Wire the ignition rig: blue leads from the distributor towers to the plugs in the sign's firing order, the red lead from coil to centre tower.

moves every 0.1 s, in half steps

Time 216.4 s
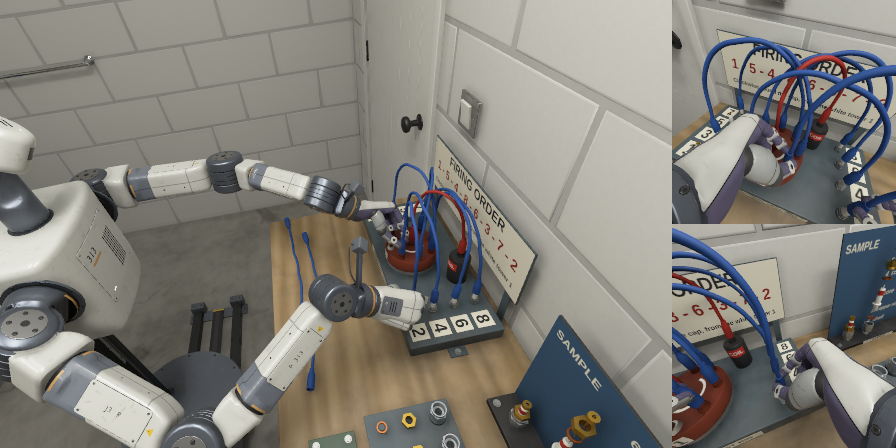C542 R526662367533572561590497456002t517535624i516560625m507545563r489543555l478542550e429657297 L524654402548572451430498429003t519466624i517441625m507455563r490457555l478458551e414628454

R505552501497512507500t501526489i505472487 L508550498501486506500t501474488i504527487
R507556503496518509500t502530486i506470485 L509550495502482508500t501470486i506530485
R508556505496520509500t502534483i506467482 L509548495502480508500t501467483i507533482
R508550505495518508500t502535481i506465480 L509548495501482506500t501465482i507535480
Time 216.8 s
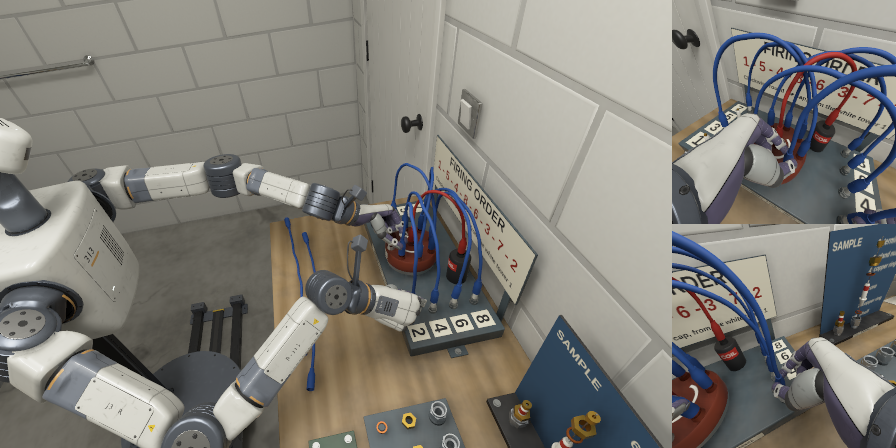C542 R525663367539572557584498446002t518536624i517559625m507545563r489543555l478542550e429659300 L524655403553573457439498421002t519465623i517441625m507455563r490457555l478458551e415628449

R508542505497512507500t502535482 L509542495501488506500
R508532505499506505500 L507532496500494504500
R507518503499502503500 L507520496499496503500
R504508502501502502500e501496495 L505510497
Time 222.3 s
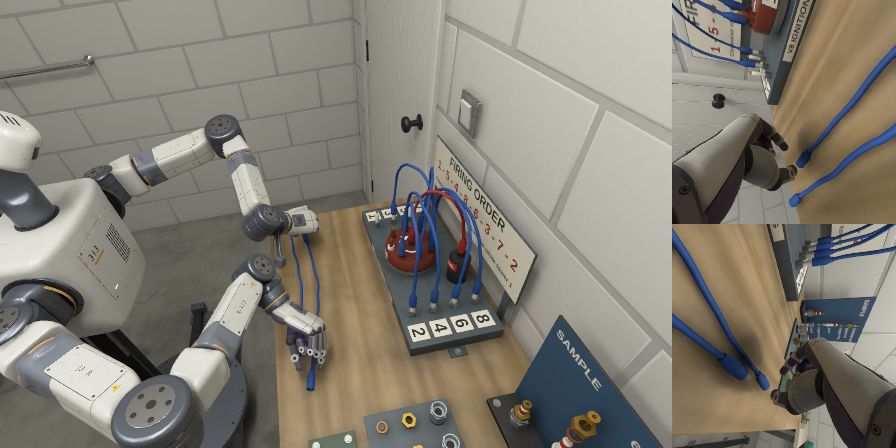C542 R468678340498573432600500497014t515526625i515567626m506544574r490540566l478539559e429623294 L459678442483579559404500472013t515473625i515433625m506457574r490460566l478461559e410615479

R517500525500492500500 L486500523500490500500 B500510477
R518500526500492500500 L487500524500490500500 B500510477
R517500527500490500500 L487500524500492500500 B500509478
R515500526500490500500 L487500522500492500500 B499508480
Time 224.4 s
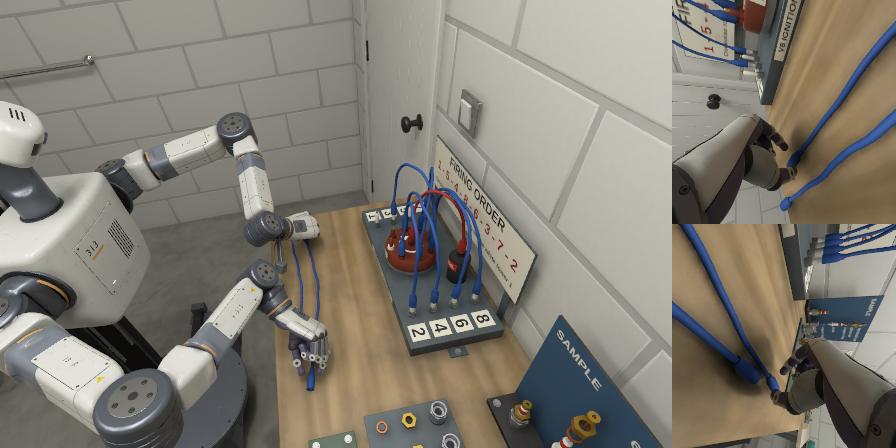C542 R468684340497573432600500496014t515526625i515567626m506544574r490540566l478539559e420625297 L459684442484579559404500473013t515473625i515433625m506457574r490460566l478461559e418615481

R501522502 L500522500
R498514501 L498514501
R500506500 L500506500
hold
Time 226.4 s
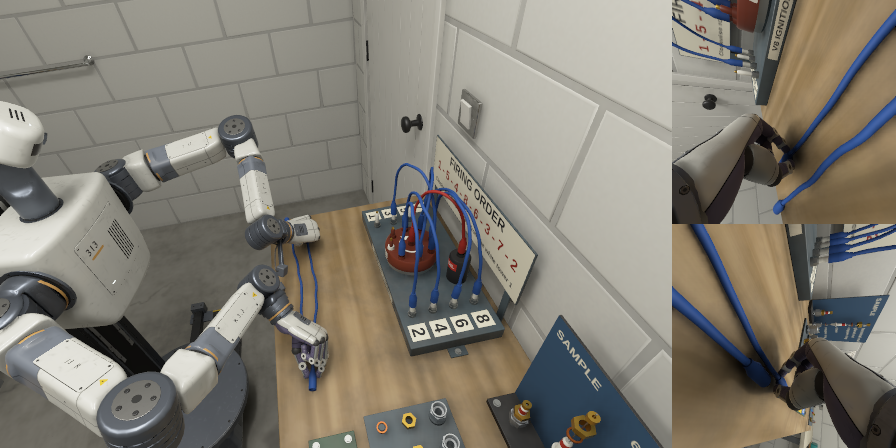C542 R468687339498574433600500497002t514535624i517560626m507544565r490540558l479540553e420627297 L459686442485580558403500474001t515464624i518440626m506456566r491460559l479460553e418617481

R500482493524494502500t504524490i503475489m500500497r500501498l500501498 L499484505478506495500t502484494i501517493m500500497l500499498
R499472491531494500500t504517494i503483494r500501498 L497476507470508485500t502486495i501516494m500500497
R498462492535494500500t503514495i502486495m500501498l500501499 L495468508469508479500t502486496i502514495m500499498r499499499l500499499
R499454494535494500500r500501499 L494464509467506476500t503484495i503515495e458488565
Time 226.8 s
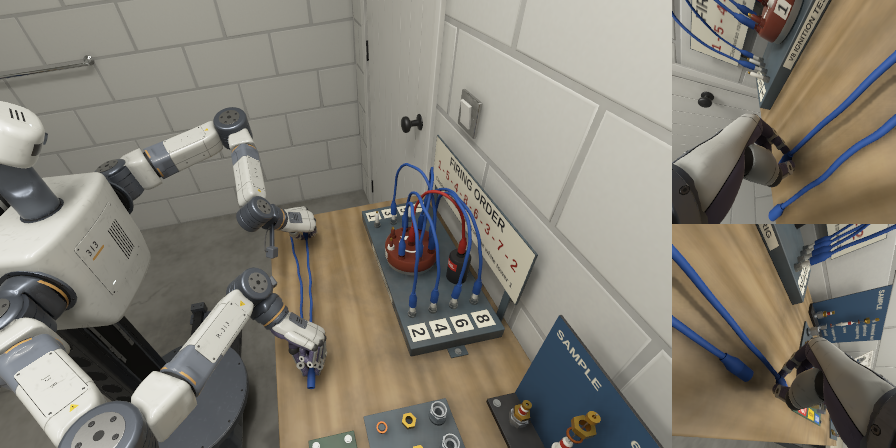C542 R468681339500587451600501502003t515535624i516560626m507545563r490542556l478542551e414625287 L459682443497591541402506479003t515466624i516441625m506456563r490459556l478458551e412616493

R499440498536494497500t502515495i502484494r499502499 L496454505467504476500t502486495i502513495m500499499r499498499
R500428500536494497500t502519493i503481493e458472453 L497442502468504475500t502482494i502517494
R502416508536496497500t502517494i503483494 L502432503468504475500t502485495i502515495e451490555
R505412520536498497500t501514495i502486495e477476477 L516426507467504476500t502486495i502514495e449486554
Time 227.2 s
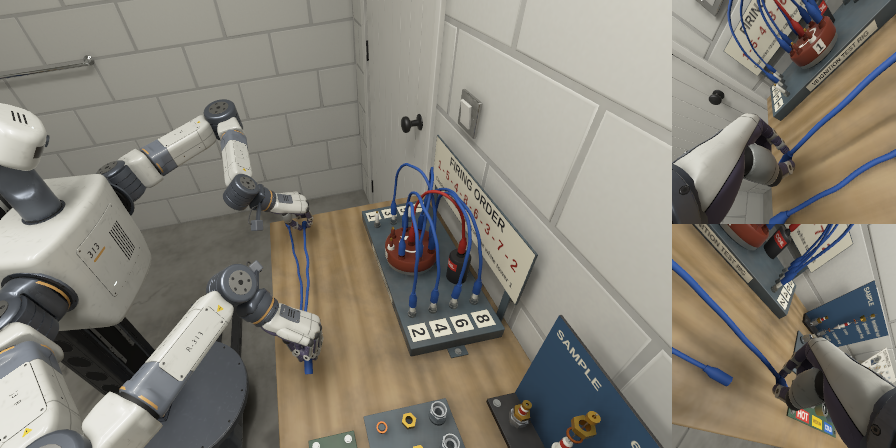C542 R469666341503597475600498505003t515535624i516560626m507545562r490543556l478542551e406620277 L460669442515597519404519479003t515465624i516440626m506455562r490457556l478458551e403614505

R514416538536504497500 L537428511466502478500
R520434553537510499500 L556444515465502481500t502485495i502516494
R531440570537516499500 L577450519464502482500t502486495i502514495
R538450582537518499500 L589458523465504484500t503484495i503515495
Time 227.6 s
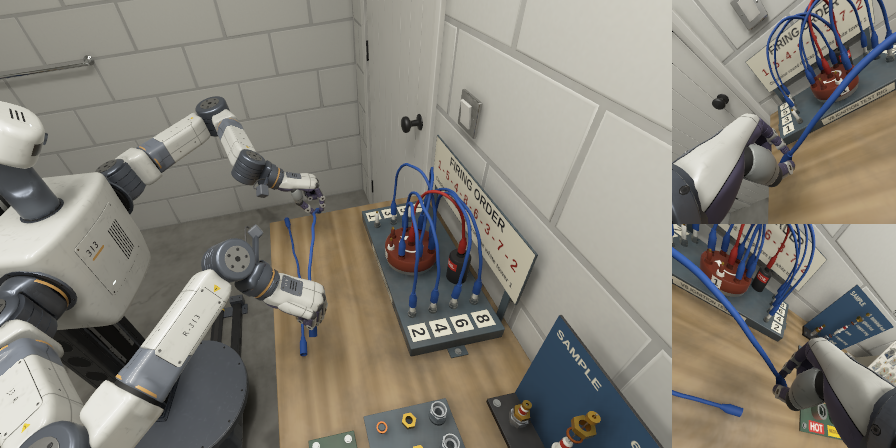C542 R473652354503600500600497496003t515534624i516560626m507545562r490543556l478542551e408617279 L473658445528596494407526475003t515465624i516441625m506455562r490457556l478458551e394614513

R541456587535520495500 L596464528467504487500t503481493i503518493e487512513
R545462590535522495500 L603468531466504490500t503478492i504521491e494506506
R547468593532522495500e543494563 L607472534464506491500t503476490i504524489
R549472592531522493500t502516495i503484494e540498567 L608480535465506493500t504473488i505527487
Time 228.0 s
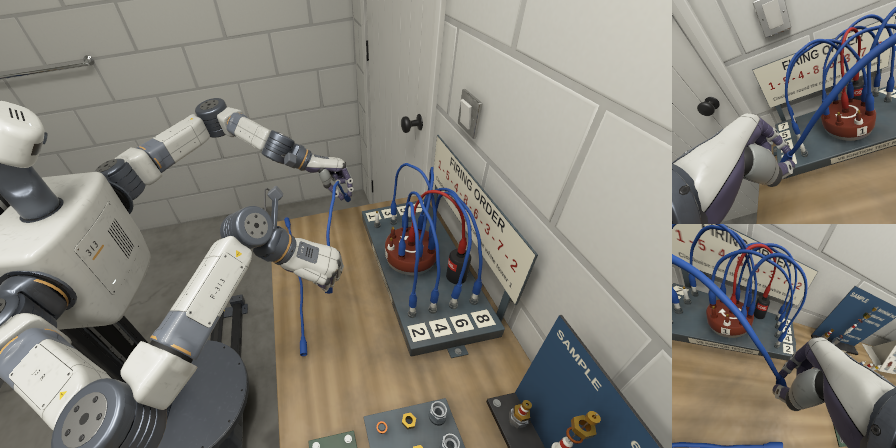C542 R483644373508597523598497481003t515534624i516560625m507545562r490543556l478542551e417617292 L494651450534589470408526472002t515465624i518441625m506455562r490457556l478458551e393616515

R550476594530522491500t502514496i503486495e538502571 L607484534467506496500t505470486i504529485
R552480595530522491500t502516495i503484494e536506574 L605490530468504498500t505471487
R557484594530522491500t502519493i503482493e533504583 L602494525469504500500
R560490595530522491500t503522491i503479491e530510585 L597502521469502502500i506529486
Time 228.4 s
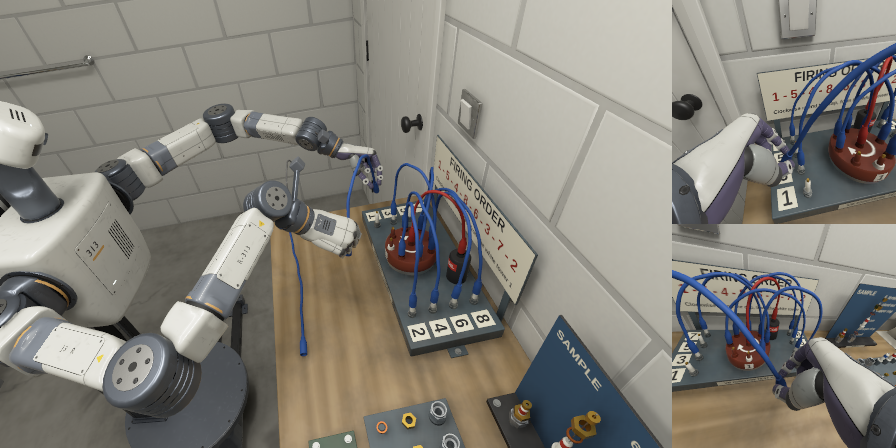C542 R494640394518589541593497465003t515535624i517560626m507545562r490543556l478542551e424617308 L515648456533580450407520470002t514465624i516441625m506455562r490457556l478458551e399618509

R560498592529522490500t503525490i503476489e526516585 L591506515470502504500
R564502590531522486500t504527488i504473487e522520587 L585510509468500505500
R567514584531520486500t504529487i503470485e516530584 L574522499467500508500
R572520576532518483500e513536579 L562526486467498511500
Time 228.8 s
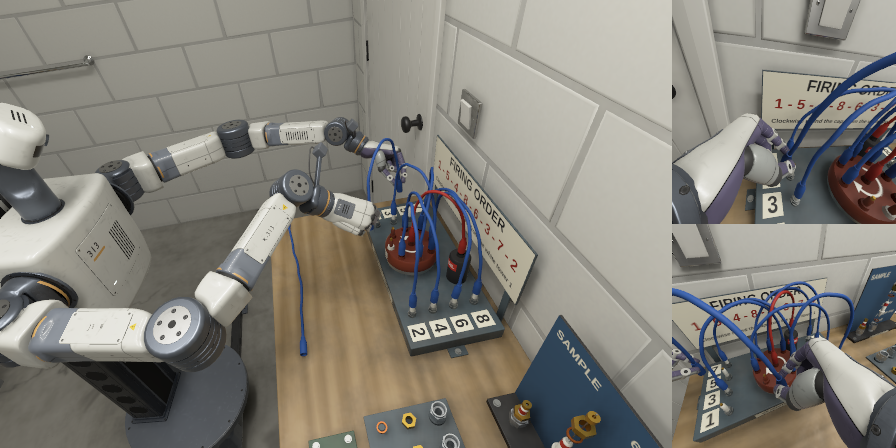C542 R508641413532577556587500451002t514535624i516559625m507545562r490543556l478542551e428621326 L531650457529568433406508467002t515465624i516441625m506455562r490457556l478458551e411626496

R571528555527518486500t506530487i505471486e506532571 L548528476471494510500
R562532530517516490500e503520559 L532524471483488506500
R547530509508512493500e501520544 L517522474493488504500
R528516500502506496500e501510521 L508508481498490501500t505474489i505526488
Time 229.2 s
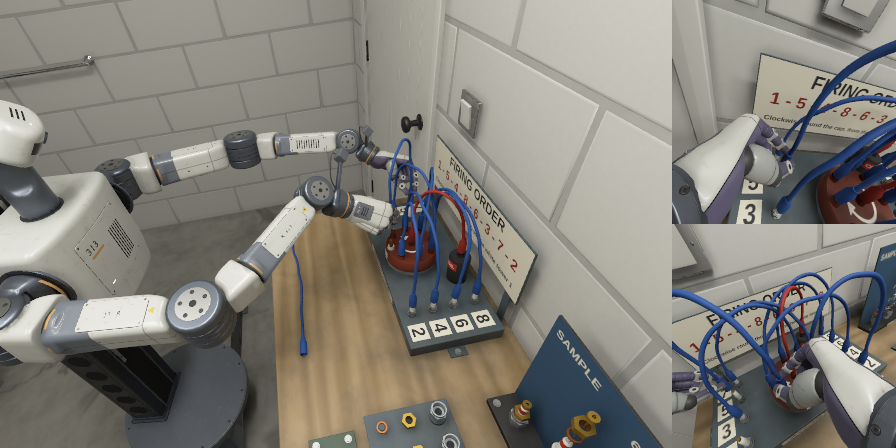C542 R520646419542568560582500443002t514535624i516559625m507545562r490543556l478542551e429626339 L537654452531561427408500460002t515465624i516441625m506455562r490457556l478458551e417629485

R511508496t506527488i505474488 L501504490500494500500t504482494i503518493
Rt505519493i503482493 L498502497t503487496i502513495
Rt504514495i502487495
hold
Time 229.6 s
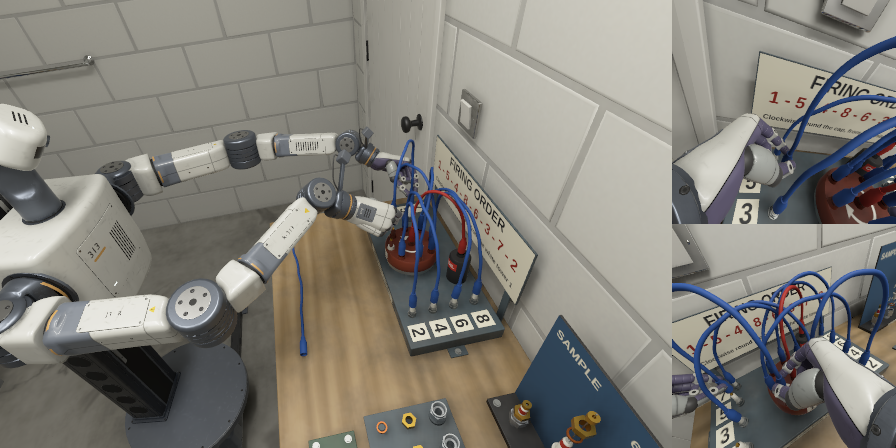C542 R521647419542568560582500442003t516535624i516560625m507545562r490543556l478542551e429627339 L537654451533561428409500459003t516465624i516441625m506455562r490457556l478458551e417629485

Ri502486495
Rt501513496
hold
R500504500t501516495i503483494 L498504501t502483494i503516494
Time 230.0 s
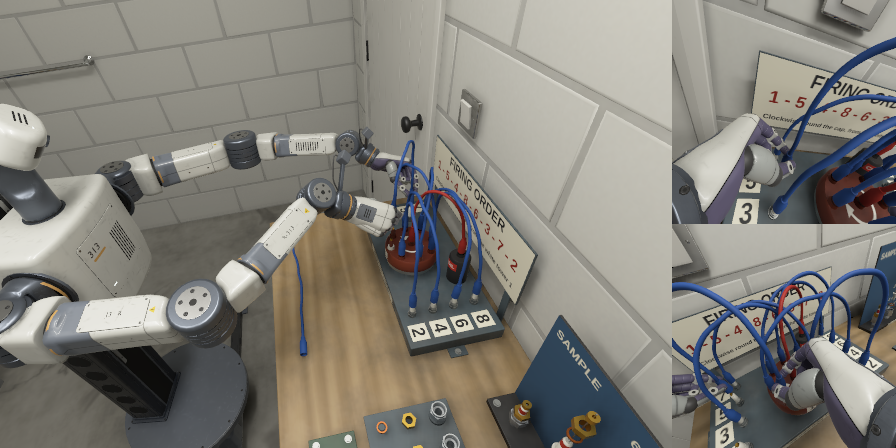C542 R521647418542568560582500442003t517535624i516560625m507545562r490543556l478542551e429627339 L537655451533561428409500459003t516465624i516441625m506455562r490457556l478458551e417629485

R499510498t501518494i503482494 L499510505t502482494i503517494
R499514498 L500514507
R499514498i503482493 L500514504
R500516500497500499500 L500514500503500501500t501483494i503518493
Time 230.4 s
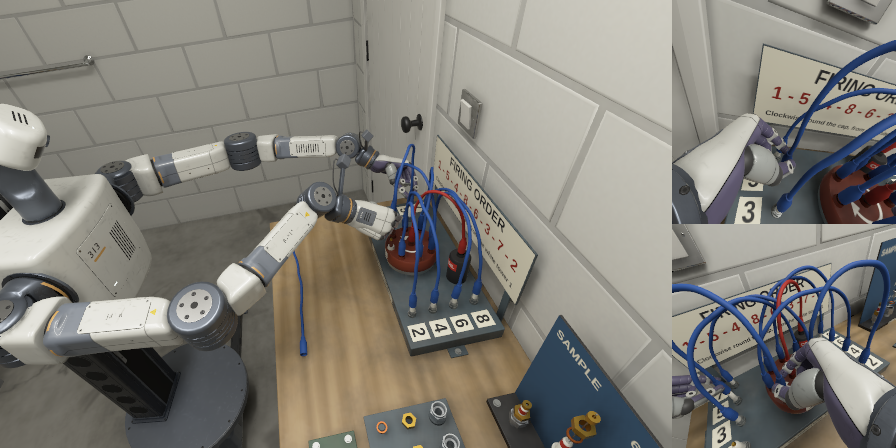C542 R521649418542568560582500442003t516535624i516560626m507545562r490543556l478542551e429628339 L537657452533561428409500459002t516465624i516440626m506455562r490457556l478458551e417631485

R499518503495500499500 L498516497507500500500
R499524505492500498500 L500524496509500499500
R500528504492500498500 L501530497510500501500
R502532503493502500500 L502536499507500503500
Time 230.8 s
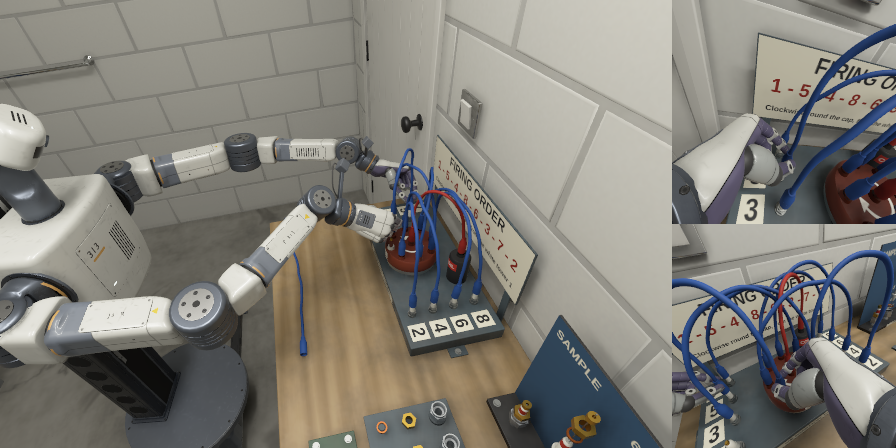C542 R521653419544570556582495442003t517535625i516560625m507545562r490543556l478542551e429629340 L537661452533565432409502459002t516465624i517440625m506455562r490457556l478458551e417632485

R505544504495506503500t500521491i504478491m500500501 L504544500506500506500t501481493i503520492
R508550505497510507500t500525489i505475489 L505552501502500508500t501477491i503524490
R509552506498514508500t500529487i505472487 L507554503502500508500t501474488i503527487
R509552506495518508500t500532485i506468484 L507554500t501470486i503530485
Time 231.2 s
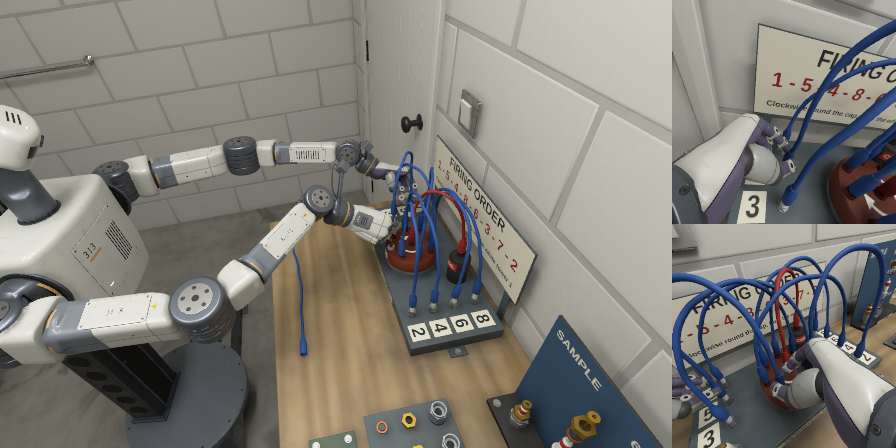C542 R520656418547571552577495436002t520536624i516560625m507545563r490543556l478542551e429631344 L537664452532566432409502458002t519464624i520440626m506455562r490457556l478458551e418633482

R510554508495520508500t500535482i507465481 L509556499t501467484i503533482
R512544509499518505500t500536481i507463479 L507552500t501464481i504537479
R511536507e497500518 L507546500502500508500
R508526505500504504500 L507532500501500506500
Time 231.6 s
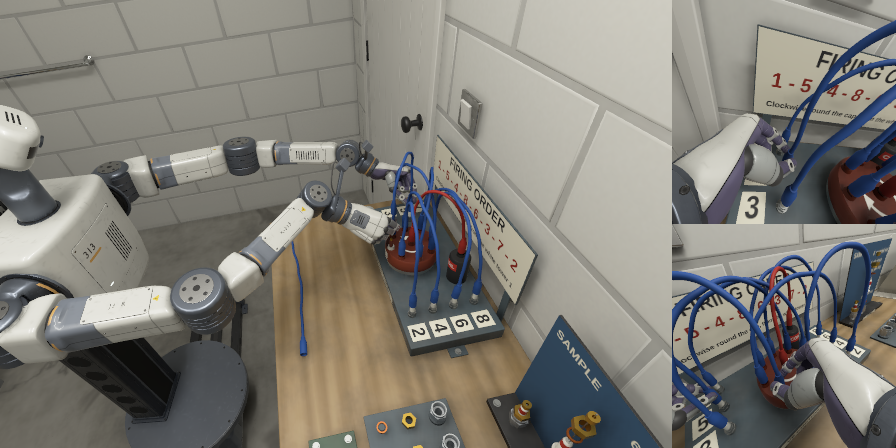C542 R520656419552571547571495429002t521536624i516560625m507545563r490543556l478542551e428630349 L537663452533566432409502458001t518464624i517440625m506455562r490457556l478458551e418634482

R507512503499502503500 L504516500502500503500
R505506504 L503510498501500502500
R504506502501500502500 L503510501
R504508502501500502500 L503510501
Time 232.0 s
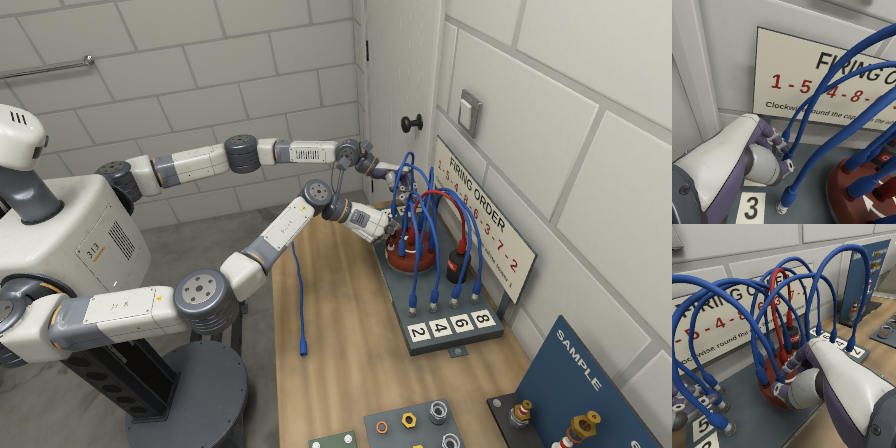C542 R520655419553571547570495429002t519536624i516560625m507545563r490543556l478542551e428629348 L537663452533566432409502458001t517464624i517441625m506455562r490457556l478458551e417633485

hold
hold
hold
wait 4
R501506502500500500500t502530486i506470486 L502506499t503470486i505530485
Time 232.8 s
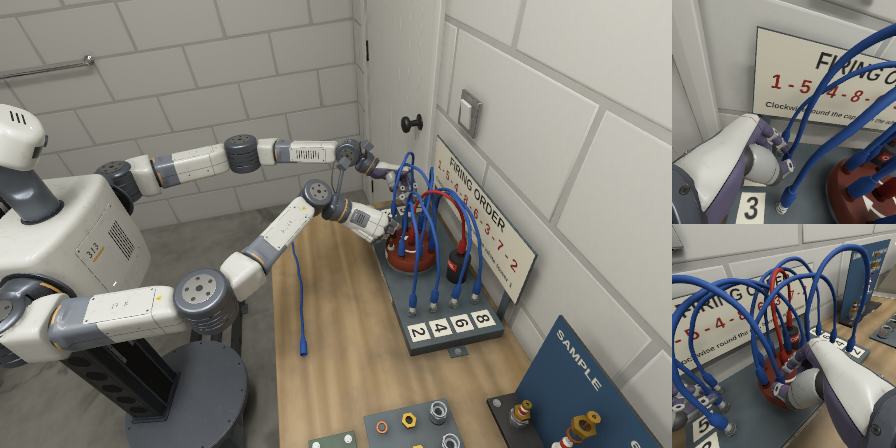C542 R520655419553571547570495429002t519536624i516560625m507545563r490543556l478542551e428629348 L537663452533566432409502458001t517464624i517441625m506455562r490457556l478458551e417633484

R501502502t500512496i502488496 L502502499500500500500t501488496i501512496
Rt500499500i500501500 L502500499t500501500i500499500
Rt500497500i500503500 Lt500503500i500497500
Rt500495500i500504500 Lt500504500i500496500
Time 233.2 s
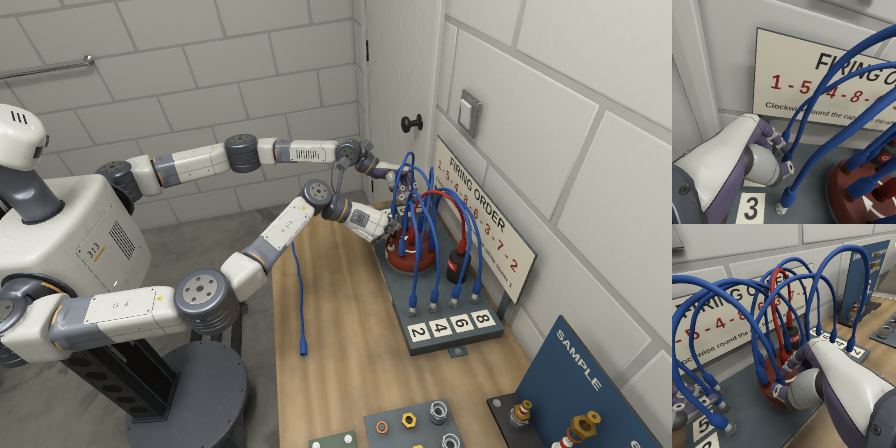C542 R520655419553571547570494429005t519534624i515563626m507545563r490543556l478542551e428629348 L537663452533566432409502458005t516466624i516438626m506455562r490457556l478458551e417632485

R499500498t499492500i500506500m500500503r500499502l500499501 L498500504t500508500i500493500m500500502r500502503l500500502
R479494480t497493500m500499507r500498506l501498505 L485494525t499507500i499495500m500501507r500502506l501502505
R454486458497498502500t497496500i499501499m500499504r500498504l500498504 L466484548505502501500t499504500i499498500m500500507r500501504l500501503e471480557
R432482438483490506500m500499507r501497504l501499506 L441476561523502507500m500500506r500500503l501502505
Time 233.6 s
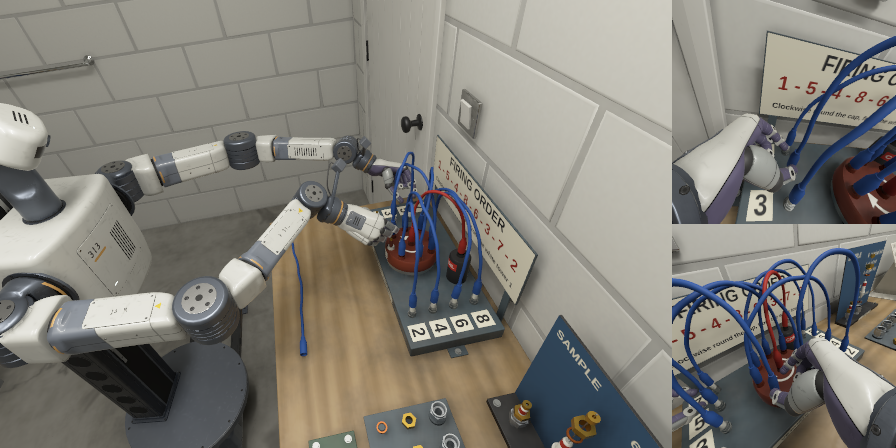C542 R516654415552572546571494429015t516527624i515568625m507544568r490541560l478540555e429629341 L534662456532567433409502458015t516474624i515432626m506456568r490459561l478460555e414631491

R420480425468482512500i500499500r500499505l501499504e500468400 L421474562539504514500m500500502r500500502
R416486420461478517500m499500505l501499504 L404480551545504517500m500500502l501501504
R415494418458476519500r500501503l500500502 L394486541548504518500m500500502r500500502l500500502
R417504421456476520500i500499500l500500501e483466421 L384494525549504519500r500500502
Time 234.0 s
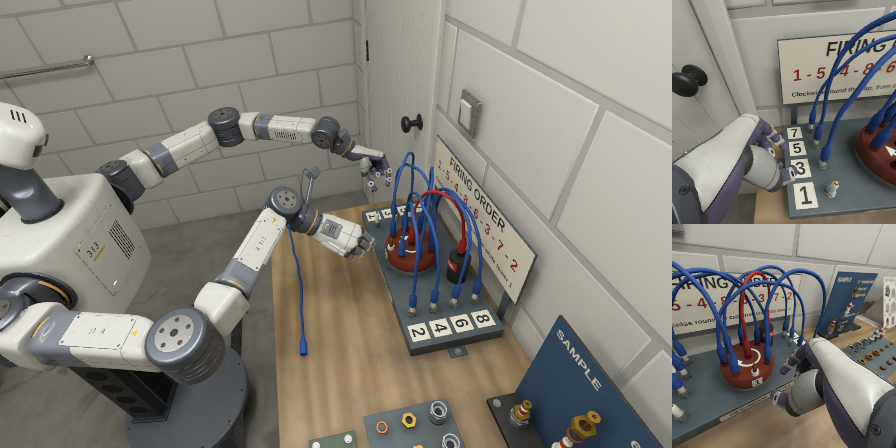C542 R499652399539586533580485442014t515526624i515568625m506543573r490540565l479539559e428623321 L515658468523587455408505461014t515474624i515433626m506456571r490459563l479461559e402618506

R421508424458476519500m500500501r500500501e481466425 L382498513548504518500m500500502r500500502l500500501e444454546
R427512425458476519500e479472434 L377504502548504518500m500500502r500500502
R429518428458476519500e478476441 L375504494548504518500
R434526433458478519500e480482451 L374514485549504519500
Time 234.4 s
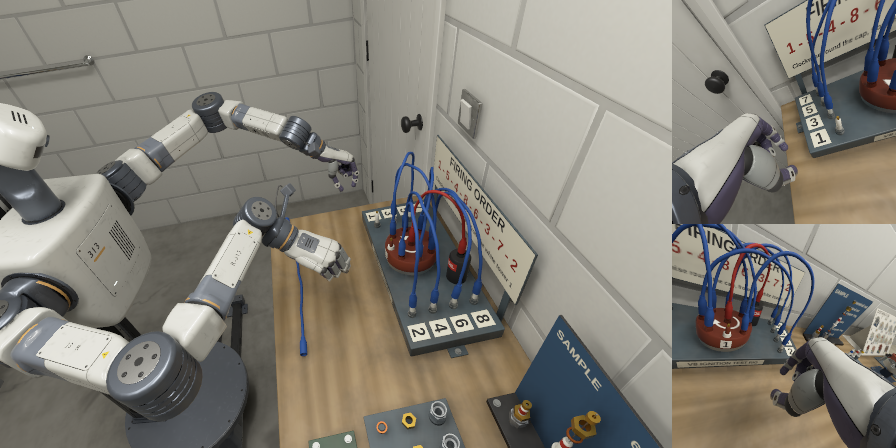C542 R483655382525596511591481462014t515526624i515567625m506543574r490540566l478539560e424618307 L489659470511598487407506465014t515474624i515433626m507456573r490459565l478461560e391610515

R438530437458478519500e482482462 L378518480549504519500m500501501
R444534443458478519500 L382524475550504521500
R447538448458478519500 L387530472550504521500
R453542453459476518500 L395534470550506521500
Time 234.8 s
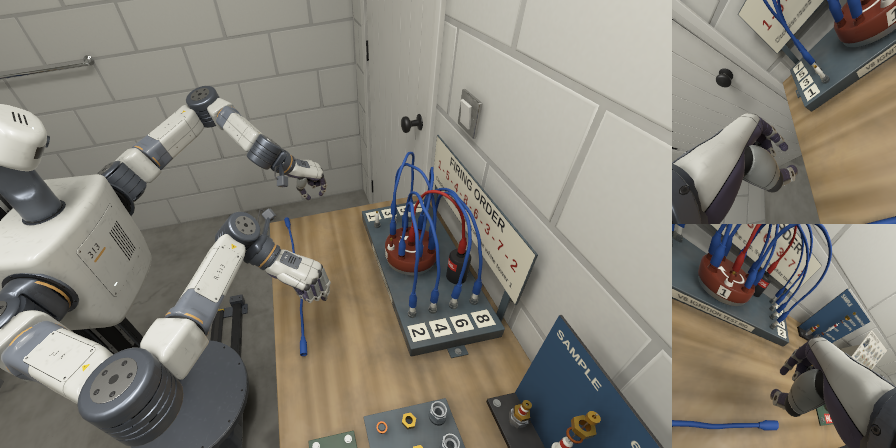C542 R471662369513598484597484482014t515526624i515567625m506543574r490540566l478539560e420615300 L464664467498598521405505469014t515474624i515433626m507457574r490459566l478461560e390606514

R461546458459476518500 L406538468549504519500e544476457
R470548469459478518500 L423542469549504519500e561480438
R475550478458478516500 L439546472547504520500e568490426
R483546487464482514500 L457544479541504517500e561500431
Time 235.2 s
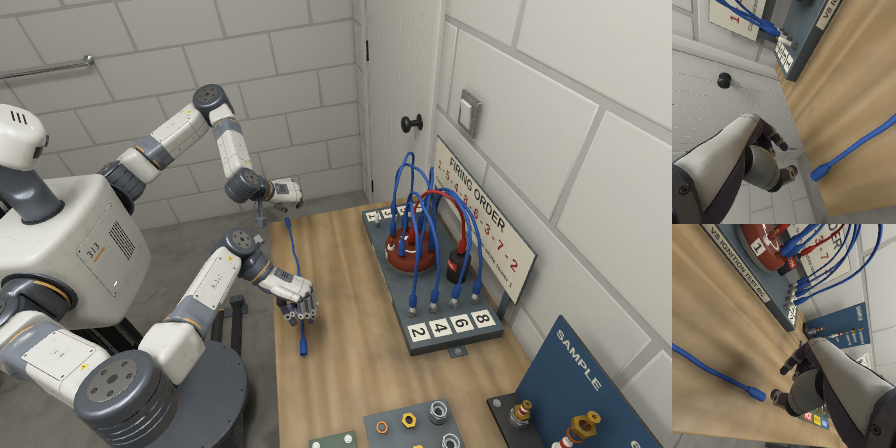C542 R463671361507590458600493502014t515526624i515567625m506543574r490540566l478539560e420615300 L447671462487584552404502473014t515474624i515433626m507457574r490459566l478461560e401602504

R489538493472484512500 L473538486533502513500
R495528496484490508500 L486528492521500508500
R497522499492496502500 L495522496510500505500
R500512500 L499512498
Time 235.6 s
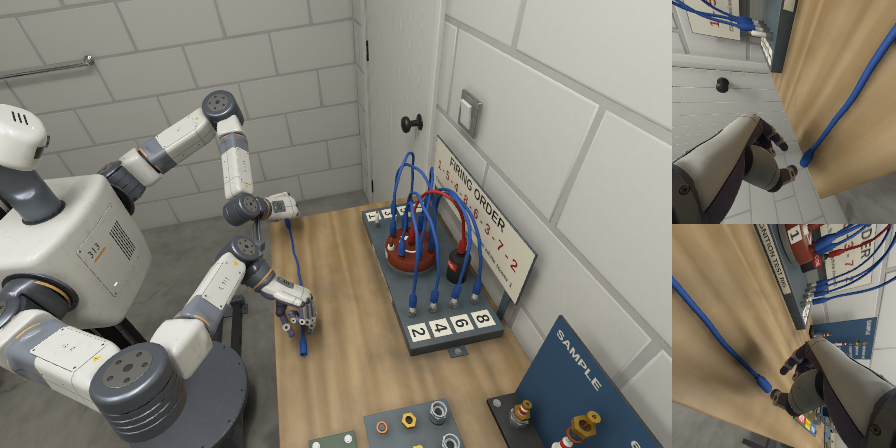C542 R462677359506584446599500511014t515526624i515567625m506543574r490540566l478539560e422616303 L443677461483573566403500474014t515474624i515433626m507457574r490459566l478461560e408604495

hold
hold
hold
R498520501500498500500 L497520499500502500500
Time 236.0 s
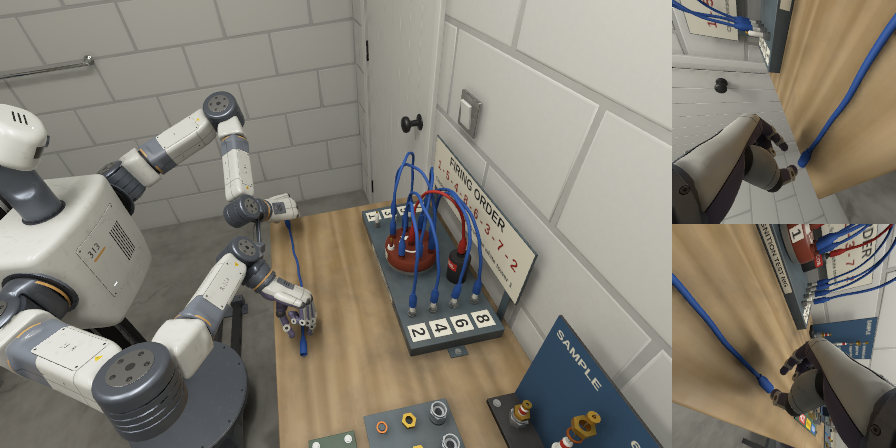C542 R462678359506584446599500510014t515526624i515567625m506543574r490540566l478539560e422616303 L443678460483573566403500475014t515474624i515433626m507457574r490459566l478461560e408605494

R498538501500496500500 L497538499
R498544501 L498544501500502500500
R500534500e503512505 L500534500
R500522500 L500522500
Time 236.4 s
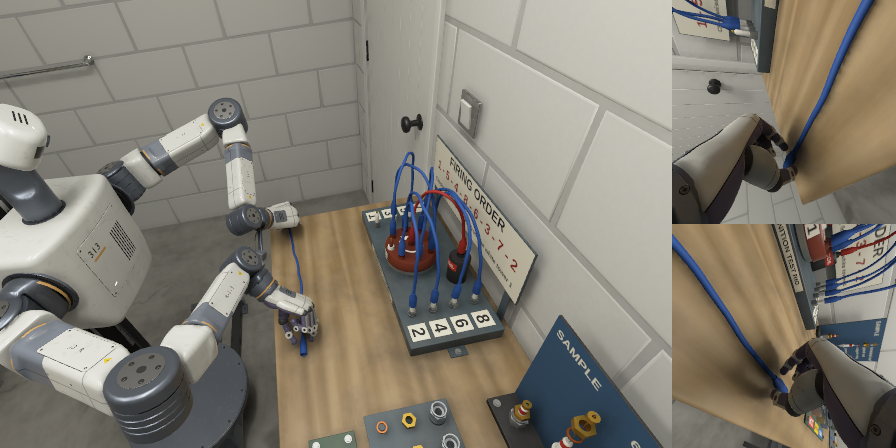C542 R462686360507584446599500512014t515526624i515567625m506543574r490540566l478539560e423620303 L443686460483573566403500476014t515474624i515433626m507457574r490459566l478461560e410609494

R500512500 L500512500
L500506500
hold
R500502500
Rt500504500i500495500 Lt499496500i500506500
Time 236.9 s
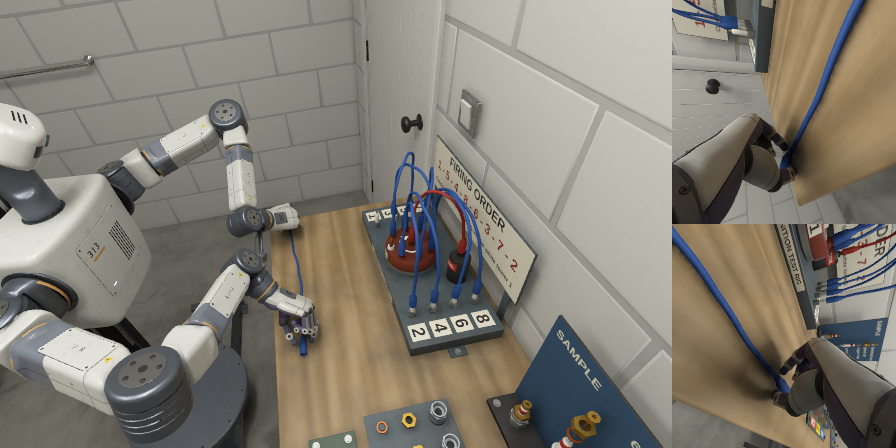C542 R462687360507584446599500512014t515526624i515567625m506543574r490540566l478539560e423621304 L443687461484573566403500476013t515473624i515433626m507457574r490459566l478461560e411610493

Lt500496500
Ri500494500 Lt500496500i501506500
Rt500503501i501494500 Lt500496500i501506500
Rt500503501i501493500 Li501506500
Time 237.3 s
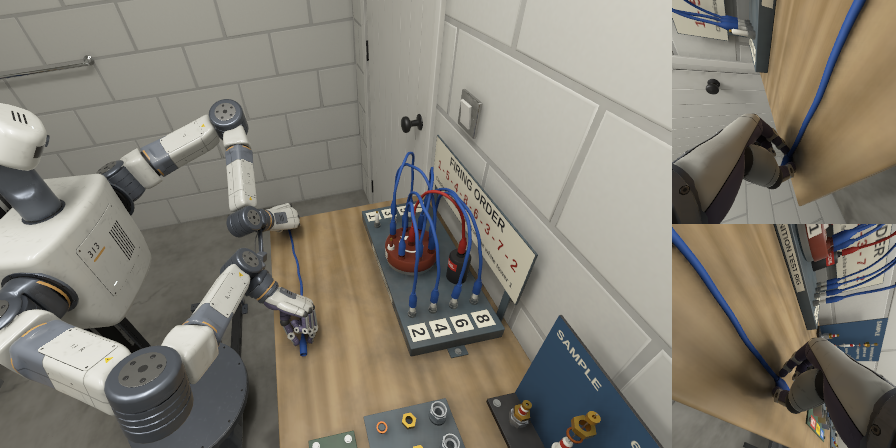C542 R462687360507584446599499512007t515531625i515562626m506543574r490540566l478539560e423621304 L443687461484573566403500476005t515468624i516440626m507457574r490459566l478461560e411610493

Rt500504500i501492499 Lt500496500i501507499
Rt500506499i501492499 Lt501495499i501507498
Rt501507498i502492498 Lt502483494i503517493m500500498r500500498l501500498
Rt502518494i503481493m500500497r500501498l501500498 Lt502478491i504522490m500500497r500500497
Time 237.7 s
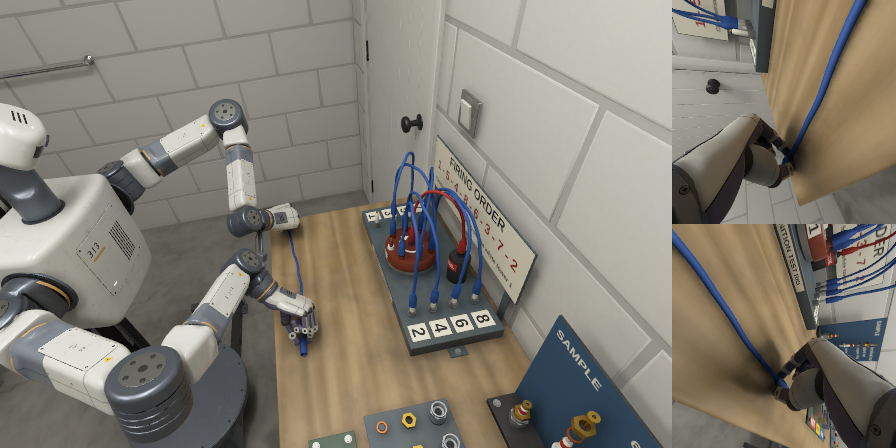C542 R462687360507584446599499512004t515533625i516559627m506543574r490540566l478539560e423621304 L443687461484573566403500476002t515467624i517443626m507457573r490459565l479461559e411610493

Rt504529488i506471486r500500497 Lt501486495i502514494m500500497l501500497
Rt504531486i507468483m500500497l501500497 Lt501487496i502513495m500500497r500500497
Rt504531486m500500497r500500497 Lm500500497r500500497l501500497
Rm500500497r500500497l501500497 Lm500500497
